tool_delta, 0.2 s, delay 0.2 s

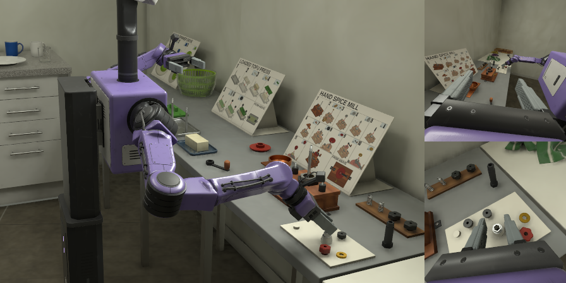R 347 722 1435, 74 67 5, 6 0 -100, 39. L -65 440 2166, 63 7 -77, -78 7 -63, 94. Base. Camera 784, 1 32 95, 100 -3 0

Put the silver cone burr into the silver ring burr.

R490500509500500500500 L500500500 B500500500
